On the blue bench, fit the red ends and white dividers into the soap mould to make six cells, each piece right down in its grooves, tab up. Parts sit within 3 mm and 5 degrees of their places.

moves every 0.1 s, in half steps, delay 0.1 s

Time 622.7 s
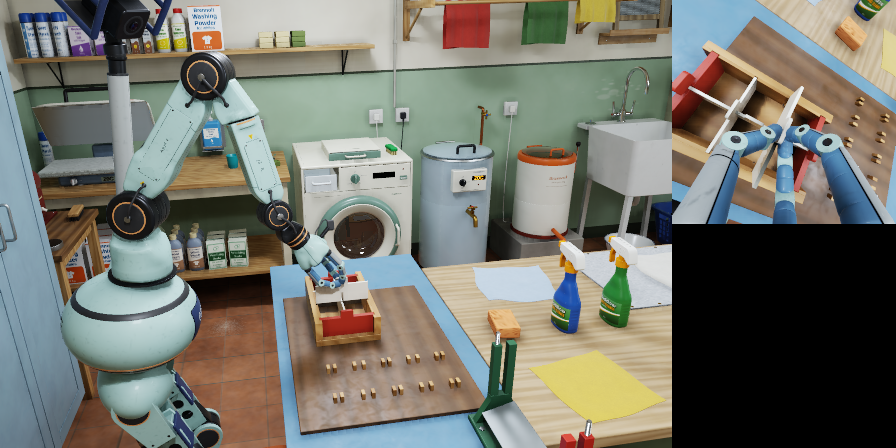C521 R500660566560579514519503402001t500490647i505505646m494505645e431530562

R500506500
R500504500
R500504500
hold
hold
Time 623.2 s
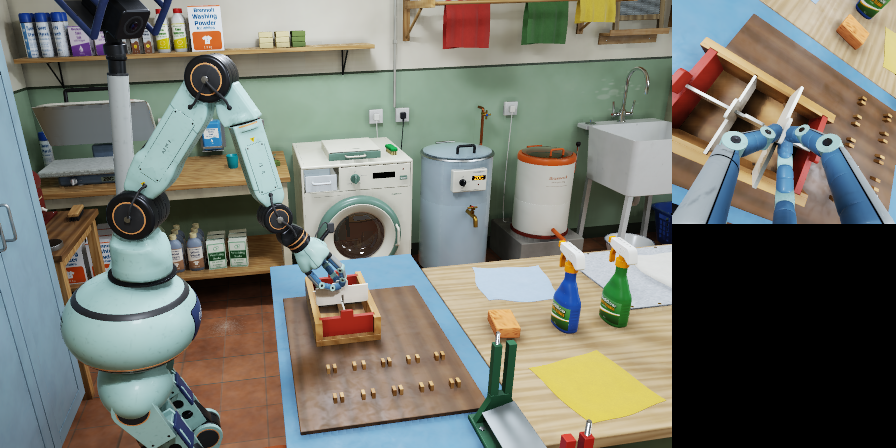C521 R500662566560579514519503402001t500490647i505505646m494505645e432531562

hold
R500502500
R500506500
R498510501
R497514499
R499516498
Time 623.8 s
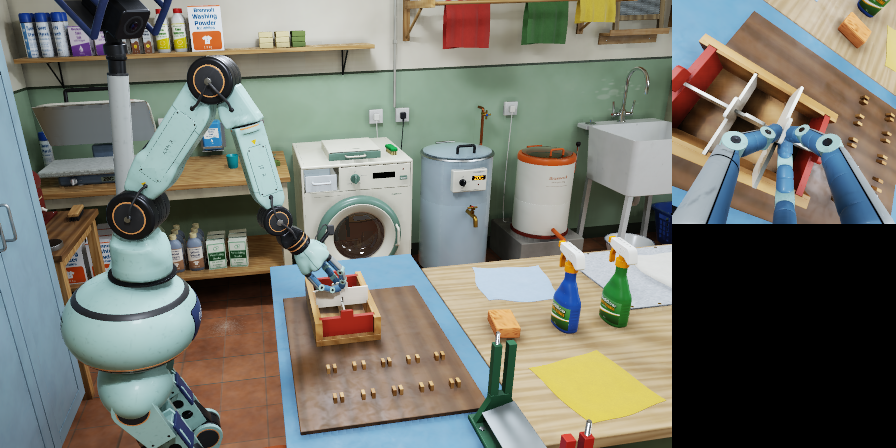C521 R499664566560579514519503402001t500490647i505505646m494505645e434532562

R500518500
R500518500
R500518500
R500520500
R498524501
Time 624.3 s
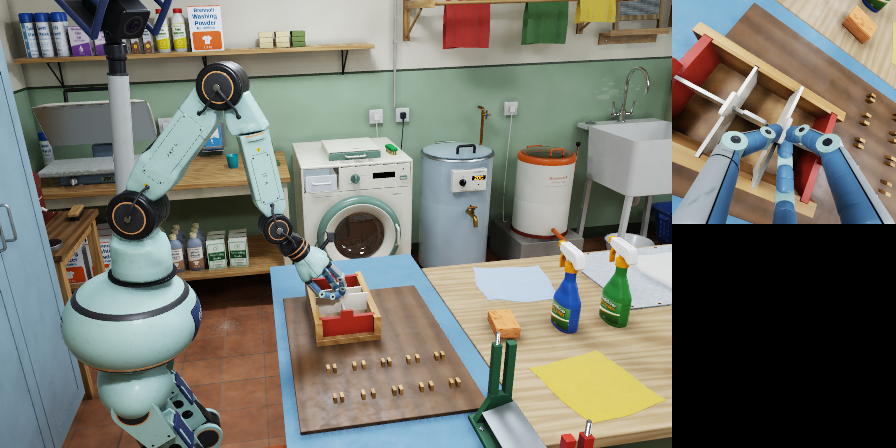C521 R499669566560579514519503402001t500490647i505505646m494505645e438535561

R500520500
R500516500
R500510500
hold
R500502500
